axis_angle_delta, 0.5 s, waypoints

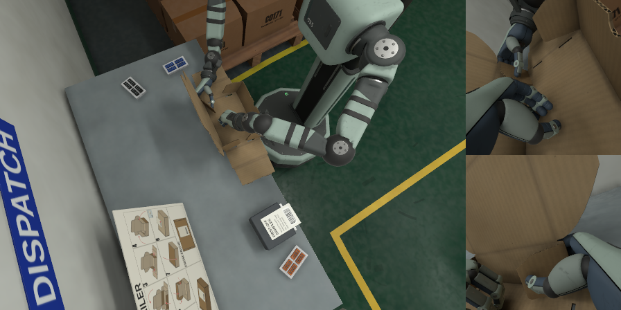R 533 -19 45, 3 97 -26, 100 -4 0, 25, tips 13 25 104, 18 65 105, 3 60 105, -11 66 102. L 479 73 15, 1 -1 -100, -38 92 -1, 17, tips 13 -25 104, 17 -54 105, 4 -54 105, -10 -55 102. Base. Camera 691 459 977, -16 -26 -95, -89 45 3

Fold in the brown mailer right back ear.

right position: 0.4 0.4 -0.2; rotation: -0.85 0.52 0.03 0.1; gripper: 0.0; thumb: 0.4 3.3 -1.7; index: -0.1 -2.1 -0.5; middle: 0.0 -1.0 -0.3; ring: 0.0 -0.9 0.0
left position: -0.3 0.7 -1.3; rotation: 0.11 0.79 0.60 0.8; gripper: 3.2; thumb: -0.3 1.6 0.2; index: 0.0 -0.1 0.1; middle: 0.0 0.0 0.0; ring: 0.0 -0.1 0.0
base: 0.0 0.0 0.0
